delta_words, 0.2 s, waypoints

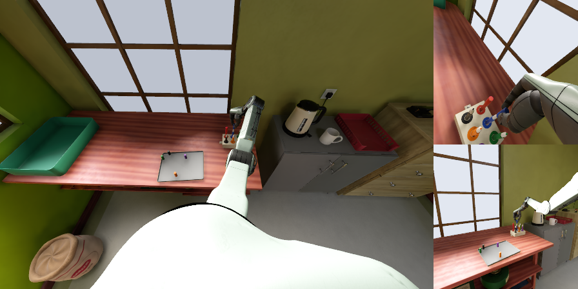R 118 683 706, -3 100 -4, -46 2 89, 2, tips 20 41 148, 21 70 150, 9 54 75, -13 52 68. Camera 1650, 0 79 62, 100 0 0

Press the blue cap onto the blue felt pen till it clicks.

R left 2 down 7 tipaway 2 close 2t501507498i501493498m500500500r500499500
